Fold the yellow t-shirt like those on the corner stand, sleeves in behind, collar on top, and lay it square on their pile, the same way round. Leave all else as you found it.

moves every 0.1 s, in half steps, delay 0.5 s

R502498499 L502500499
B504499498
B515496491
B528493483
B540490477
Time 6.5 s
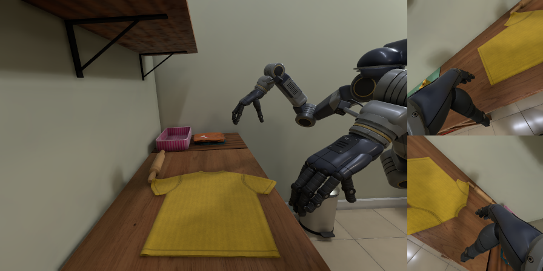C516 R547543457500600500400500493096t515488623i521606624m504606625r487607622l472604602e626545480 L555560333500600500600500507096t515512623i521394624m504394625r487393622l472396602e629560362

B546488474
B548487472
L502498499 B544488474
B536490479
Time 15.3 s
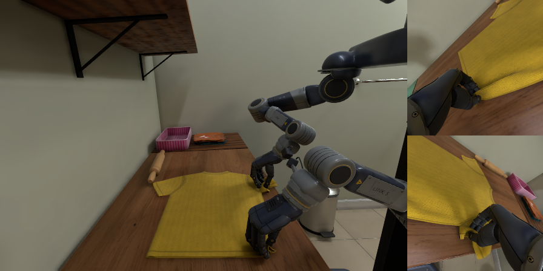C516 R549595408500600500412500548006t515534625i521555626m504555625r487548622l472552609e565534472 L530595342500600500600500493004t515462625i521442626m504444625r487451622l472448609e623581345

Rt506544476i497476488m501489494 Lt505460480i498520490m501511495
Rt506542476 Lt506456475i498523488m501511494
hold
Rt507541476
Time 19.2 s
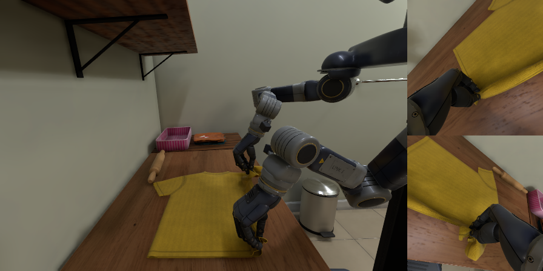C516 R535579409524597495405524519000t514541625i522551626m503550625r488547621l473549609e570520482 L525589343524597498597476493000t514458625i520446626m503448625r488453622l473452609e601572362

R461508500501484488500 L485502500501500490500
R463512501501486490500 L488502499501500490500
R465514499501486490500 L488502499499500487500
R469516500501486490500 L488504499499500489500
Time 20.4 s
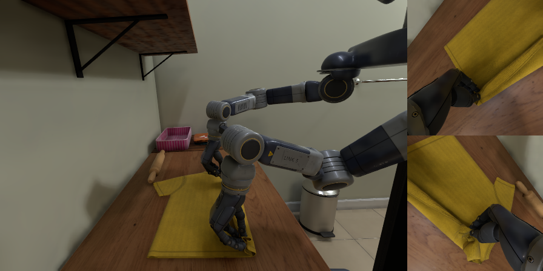C516 R511583411548588506413548488000t514542625i522551626m503551626r488547621l473549609e561521472 L516589343548588496587452494000t514458625i520446626m503448624r488453622l473452609e580561366

R500512498503492495500 L500502498499500496500
R502506499
R502502499 L502500499
hold
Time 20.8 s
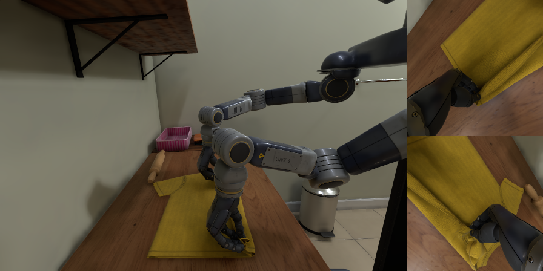C516 R509588411553584512418554480000t514542625i522551626m503551626r488547621l473549609e557521467 L515591344555584496584445494000t514458625i520446626m503448624r488453622l473452609e577560365

hold
R504498499500500502500 L502500499500500502500
R509500498499500506500 L504500499501500504500
R513500499498500508500 L504498499502500509500
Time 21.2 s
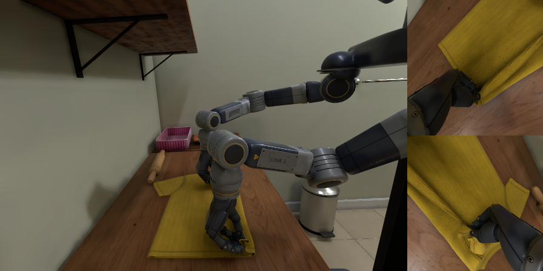C516 R508590411555582516421557478000t514542625i522551626m503551626r488547621l473549609e556523465 L515591343557582496582443494000t514458625i520446626m503448624r488453622l473452609e575559365

R515500500498500508500 L506498500501500511500
R515500498498500510500 L506498500500500508500
R515502498498500510500 L505500497500500508500
R515502498496500507500 L505500497500500508500
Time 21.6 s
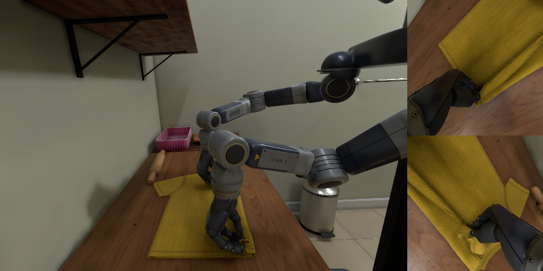C516 R509590411554583516420556477000t514542625i522551626m503551626r488547621l473549609e556523465 L515592343556583496582444494000t514458625i520446626m503448624r488453622l473452609e576559365

R513500499497500505500 L504500499500500506500
L504500499501500504500
hold
hold
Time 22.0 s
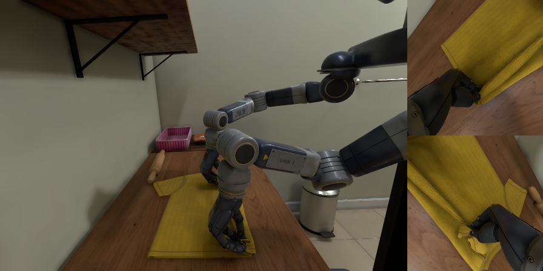C516 R511591411548586514417550476000t514542625i522551626m503551626r488547621l473549609e559523469 L516591344551586496586449494000t514458625i520446626m503448624r488453622l473452609e579561365

hold
R500498498501500502500t506536480i497479490m502490494r500502501l499502500 L500498500t505464480i499521490m502508496r500498500l499498500
R500498500501500504500t503516492i499496498m501502498r500509501l498508501 L498496500500500502500t503484492i500507496m501498499r499489501l498490501
R498496500499500504500t501491499i499512500m500514499r499521502l499519500 L498496500501500504500t501509499i500491499m501487500r500485500l498482501
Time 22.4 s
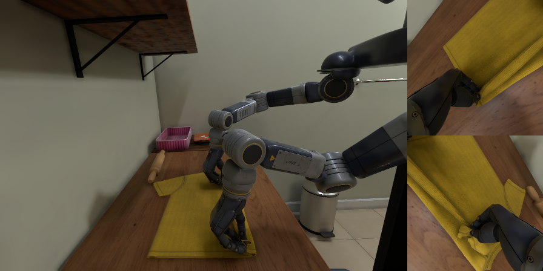C516 R513591411545588512415547476000t514542625i522551626m503551626r488547621l473549609e561524472 L516592343547588497588453494000t514458625i520446626m503448625r488453622l473452609e581563365

R498496500499500504500t501482500i499517499r500516500l499519500 L498498500500500506500t500519500i500484500m501487500r500484500l500483500
R498496500499500506500t501479501i499516498m500515500r501508499l501513499 L498498500500500506500t500522501i500485500m501485501r501491499
R498496500499500506500t500487501i500510500m500508501r501506499l501506499 L498496500501500504500t500513501i500492500m500492501r500492499l501493499
R498496500499500506500t500496500i500503500 L499496498501500504500t500503500i500499499m500497500l501496499
R496496499499500506500l501501500 L497496497500500506500i500501500r500496500
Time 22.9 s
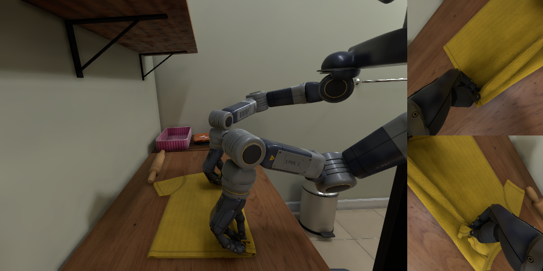C516 R512591411544589513415546476000t514542624i522552626m504553626r487550622l472552610e561524472 L516591343546589497588454494000t515457624i521445626m503447625r487450622l472448610e581563365

R496496499499500504500t500501500i500499500m500499500 L496498499500500506500i500501500
R498496500499500504500 L498498500501500504500
R498496500499500504500 L498496500501500504500
R500498500499500504500e500492502
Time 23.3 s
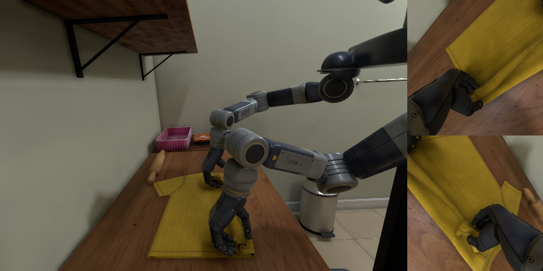C516 R512591411541590512413543475028t515525624i521569625m504568625r488565622l471570609e562524473 L515591344543590497590457494030t515475624i521430626m504432625r488435622l472432610e582563365

R500498500e500492502 L500498498500500502500
hold
hold
hold
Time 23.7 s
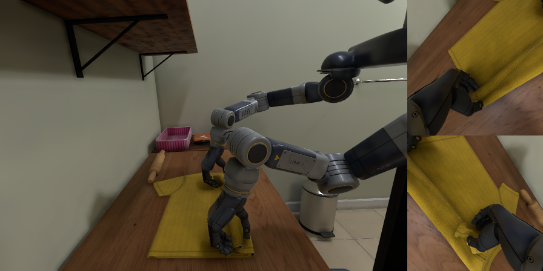C516 R510590411538592511412540475031t515524624i521570625m504570625r488570622l473572609e563524474 L514591344539592497592461494031t515476624i521430625m504431625r488430621l472429609e583564365

hold
hold
hold
hold
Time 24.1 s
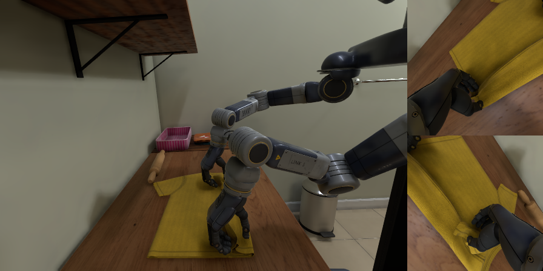C516 R510590411536593510411538475030t515524624i521570625m504569625r488570622l473572609e563523475 L513590344538593497592462494030t515476624i521430625m504431625r488430621l472429609e583564365

R509496504498502508500t500492500i500508500m500509500r500509500l500509500 L496498501501500504500
R515494512496502516500t500485500i500515500m500515500r500515500l500512500 L489498501500500508500
R518494517495504519500t500487500 L485498500502500509500
R521494516495506521500 L483498502501500511500
R521494516494506523500l500503500 L479498501501500513500
R517496513495506528500l500503500 L475498500501500513500
R514498510495504530500 L473498499500500515500
R511498505493502529500l500501500 L473498499500500515500
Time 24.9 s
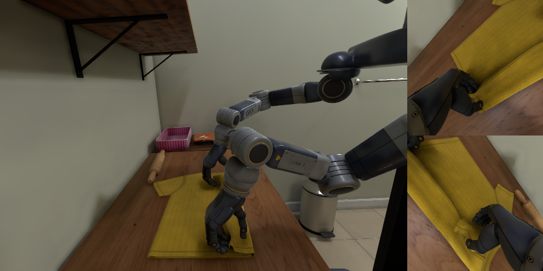C516 R511589413529595508408530475052t515514624i521580625m504580626r488581622l473582609e566524478 L511590344534594497594466493030t515476624i521430625m504431625r488430621l472429609e584564365

R509500504493502527500e547530518 L473496499500500515500
R508504502495500528500e546532514 L473494499503500513500
R506506501496500526500 L473490499503500513500
R506506501494500523500 L476488498501500513500e493492504
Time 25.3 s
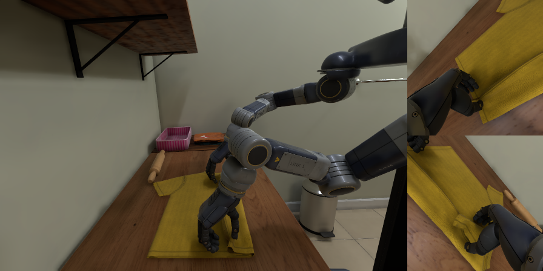C516 R514589416513599504403514478060t515509624i521584625m504584625r488584622l472586609e577527486 L507590344527596498596473493030t515476624i521430625m504431625r488430621l472429609e583564364

R506504501495500521500 L480488499499500510500
R504504499497500518500 L484490500500500508500
R503502497499500510500 L490494498
hold
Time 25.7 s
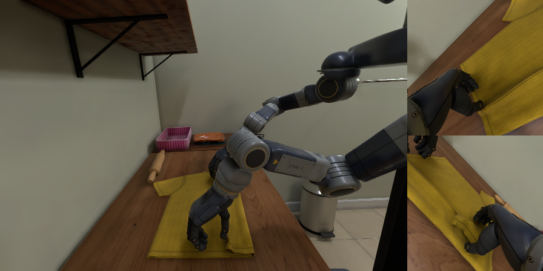C516 R515589417489599498403489479060t515509624i521584625m504584625r488584622l472587609e587534490 L499589345516599499598484493030t515476624i521430625m504431625r488430621l472429609e583565364

hold
hold
R496498499
R490498498 L502498499
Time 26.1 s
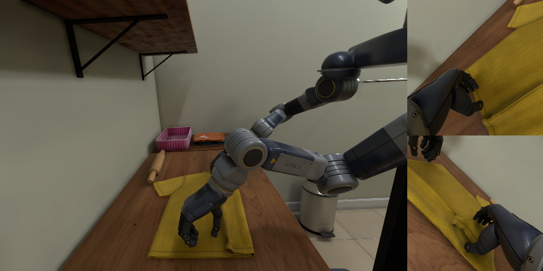C516 R515590417475597495405475480060t515509624i521584625m504584625r488584622l472587609e598543490 L494587345509600499599491493030t515476624i521430625m504431625r488430621l472429609e582564364

R484498496
R483498494
R481500493
R479498495
R479498495e477492494
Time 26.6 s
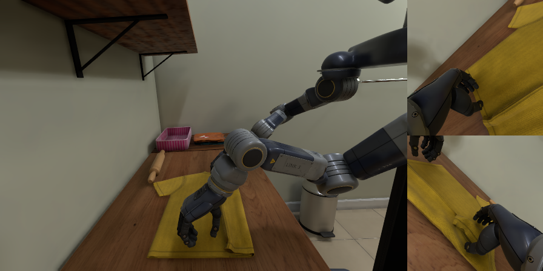C516 R515590417475597495405474480060t515509624i521584625m504584625r488584622l472587609e598544490 L494587345509600499599491493030t515476624i521430625m504431625r488430621l472429609e582564364

R481500493e479494495
R481498495e481496493
R483498496e483496494
R484498496
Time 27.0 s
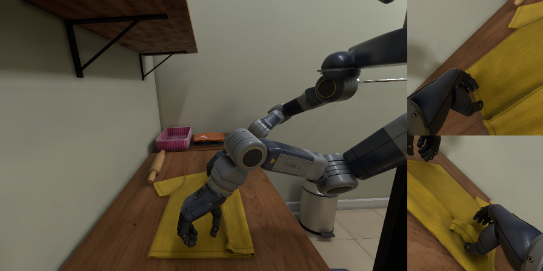C516 R511590417475597495405475480060t515509624i521584625m504584625r488584622l472587609e594543489 L494587345509600499599491493030t515476624i521430625m504431625r488430621l472429609e582564364

R489498495
R495498497
hold
hold
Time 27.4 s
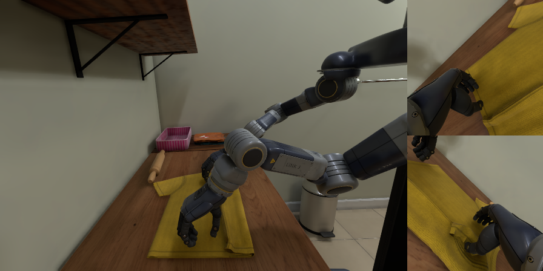C516 R506590415475597495405475480060t515509624i521584625m504584625r488584622l472587609e590542488 L494587345509600499599491493030t515476624i521430625m504431625r488430621l472429609e582564364

hold
hold
R494500499
R486500497
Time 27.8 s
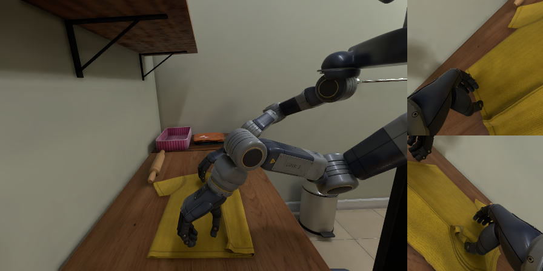C516 R503590415475597495405474480060t515509624i521584625m504584625r488584622l472587609e588542487 L494587345509600499599491493030t515476624i521430625m504431625r488430621l472429609e582563364

R482498497
R480498497
R478498497
R476498496
R474500497
R472500497
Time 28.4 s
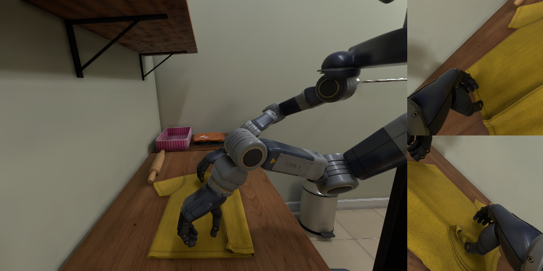C516 R502591415475597495405474480060t515509624i521584625m504584625r488584622l472587609e587542486 L494587345509600499599491493030t515476624i521430625m504431625r488430621l472429609e582563364

R470498496e474488489
R468498496e474486489
R468500496e476490488
R468500496e477492486
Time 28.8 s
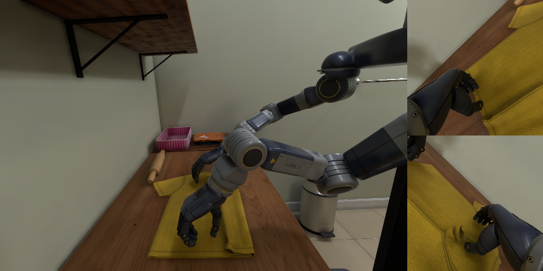C516 R496590414475597495405474480060t515509624i521584625m504584625r488584622l472587609e583541485 L494587345509600499599491493030t515476624i521430625m504431625r488430621l472429609e582563364

R468498496
R468498496
R470500495
R470498495500500500500
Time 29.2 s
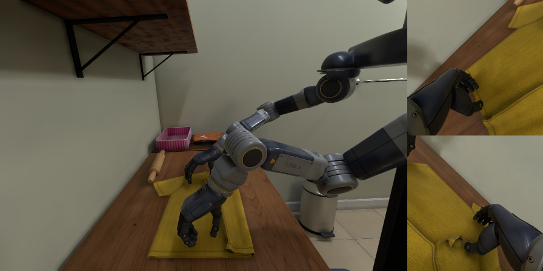C516 R490591414475597495405475480060t515509624i521584625m504584625r488584622l472587609e578538482 L494587345509600499599491493030t515476624i521430625m504431625r488430621l472429609e582564364

R472496495501498496500
R472492495502498492500
R475490494502498492500
R477486494502498492500e468466479
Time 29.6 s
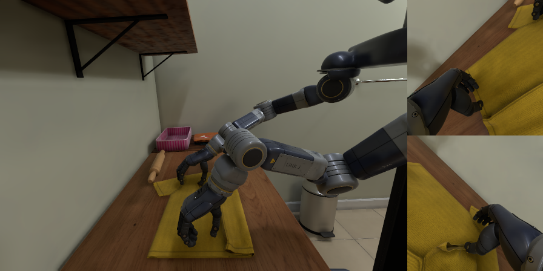C516 R483591414475597495405475480060t515509624i521584625m504584625r488584622l472587609e573537479 L494587345509600499599491493030t515476624i521430625m504431625r488430621l472429609e582564364

R479484493502498492500e472466480
R481484493502498492500e476474480
R485486494501498494500e482482483
R489486495501498496500
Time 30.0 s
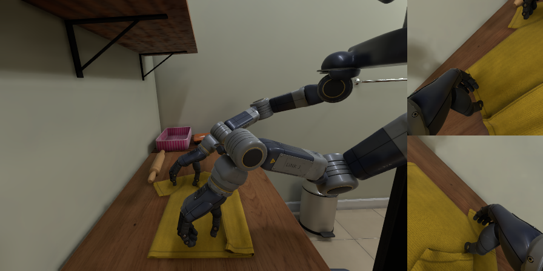C516 R475590413478598495405478479060t515509624i521584625m504584625r488584622l472587609e567533475 L494587345509600499599491493030t515476624i521430625m504431625r488430621l472429609e582564364

R495492497
hold
hold
hold
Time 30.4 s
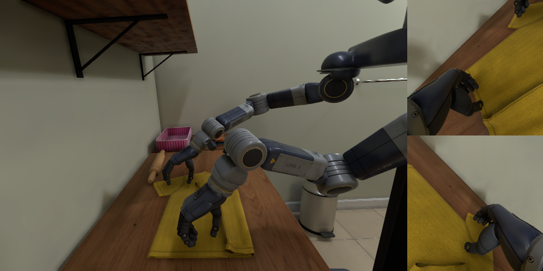C516 R470588411485599496404484477060t515509624i521584625m504584625r488584622l472587609e561526471 L494587344509600499599491493030t515476624i521430625m504431625r488430621l472429609e582563364

hold
R518498509500504498500t500498500i500502500m500503500r500503500l500503500 L508500508t500505500i500495500m500495500r500495500l500495500
R536498520500510498500 L513500520501500502500t500513500i500487500m500487500r500487500l500488500
R547498526500512498500t500498500i500502500 L516498525t500516500i500484500m500484500r500486500l501486501
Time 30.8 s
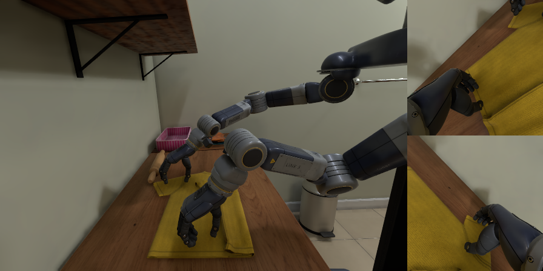C516 R469586411487599496404486476060t515509624i521584625m504584625r488584622l472587609e560524470 L494587345509600499599491493030t515476624i521430625m504431625r488430621l472429609e582564364

R553498528501514496500 L518498527500500502500t500512500r500488500
R555500528501516496500e528498530 L519500530500500502500r500494500
R557500529499516496500e529496530 L519502530501500504500l500497499
R557500529500516494500 L520502528501500504500
R556502531501518494500 L520502528
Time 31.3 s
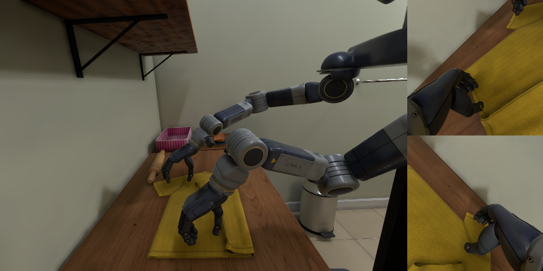C516 R472586413487599497403487479063t515508624i521586625m504586625r488587622l472590609e562525473 L495587347508600499599492493041t515481624i521425625m504425625r488424622l472423609e584565365

R555502528501520494500 L518502527501500502500
R551502525500520494500 L516504525501500504500
R548504523500520494500e523502516 L515506522
R542504521500520494500e517500513 L513506520501500504500
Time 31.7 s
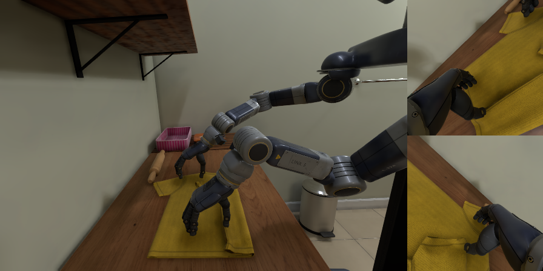C516 R484586420489599498401489491064t515507624i521587625m504587625r488587622l472590609e569525480 L499587353506600499600494493064t515493624i521414625m504414625r488413622l473413610e590566366

R536504520501520494500e511502507 L513506516
R535506517501518494500 L511506513500500502500
R530506512501518494500 L507508512500500502500
R524506510499516496500 L506510508501500502500
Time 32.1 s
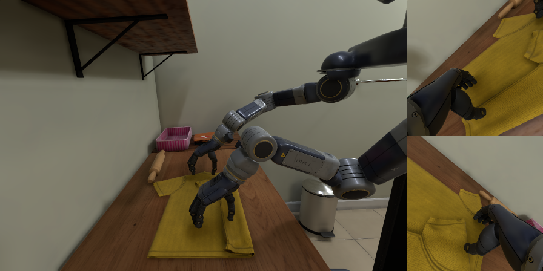C516 R494587426493600499400493503064t515507624i521587625m504587625r488587622l472590609e576527486 L502588359504600500600496493065t515493624i521414625m504414625r488413622l473410609e595569365

R519512507500512498500 L507516506
R517520506500506498500 L505520503e511504497
R514526503500502498500 L503520503
R510528502 L502518500
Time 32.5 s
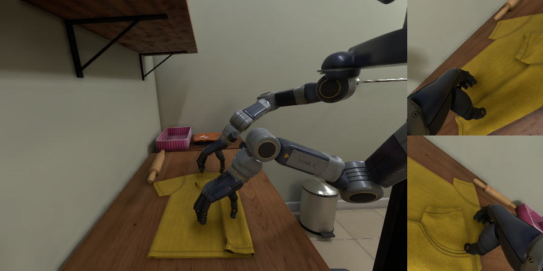C516 R504588431497600500402497520064t515507624i521587625m504587625r488587622l472590609e580527488 L505590364501600500600499493065t515493624i521414625m504414625r488413622l473410609e600571364

R506520500 L502510499
hold
hold
hold
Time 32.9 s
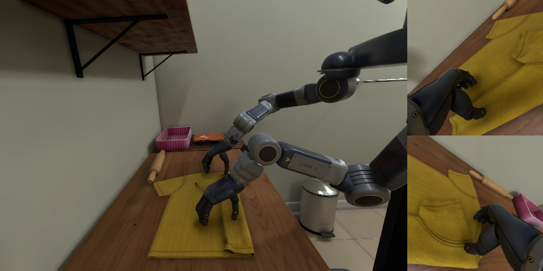C516 R508591433500600500404500529064t515507624i521587625m504587625r488587622l472590609e582530488 L505593365500600500600500493065t515493624i521414625m504414625r488413622l473410609e602572363

Rt500499500 Lt501501500m500499501
R505504497t500489500i500509500m500508500r500508500l500507497 L504504499t501510500i500491500m500490501r500491500l500494498
R507502498t500480499i500516500m500518500r500513500l500511495 L506504500t501513500i500490500m500487500r500490500l500493498
R509502496t500478497i500516499m500517499r500512500l500510495 L509504498t501514500m500486500l500494498
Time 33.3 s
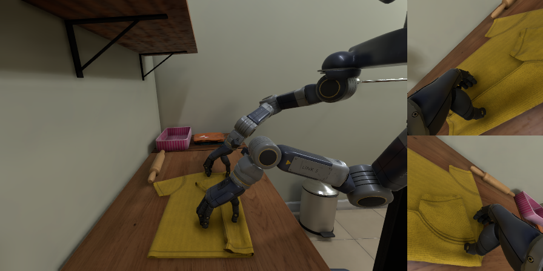C516 R510595434500600500404500529064t515508624i521587625m504587625r488587622l472590609e583532488 L506595366500600500600500493064t514493624i521413625m504413625r488413622l473410609e603573362

R509502496t500483495i500511498r500508500e500494502 L509504496t502511499m500489499l500497499
R507502496i500501500l499505498e500496502 L509504496
R507500496t500498499i500498501m501503500 L509504498t500497500i500503500m500501500r500505500l500503501
R507500496t501503501i500497501 L509502498t500483502i500509501m500507501
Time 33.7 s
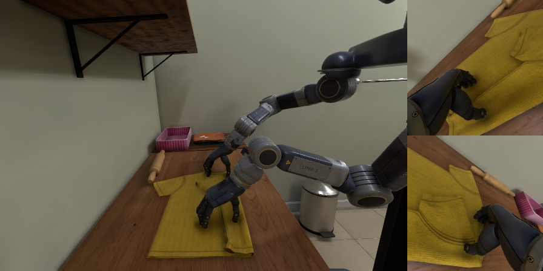C516 R510595434500600500404500529074t515503625i521592626m504592626r488592622l473592608e583532488 L506595366500600500600500493073t515497624i521408626m504410626r488408622l473407608e603573363

R507500496t501507503 L509502498t500472502i500514502m500510501
R507500496t501508502i500498500m500499500 Lt501475501i500512501m500509500r500502500l499499500
R507500496t501508502 Lt501487500i500505500r500502500l499499500
R505500497t501507502m500498500 Lt501499499i500499499r500503500l499500500
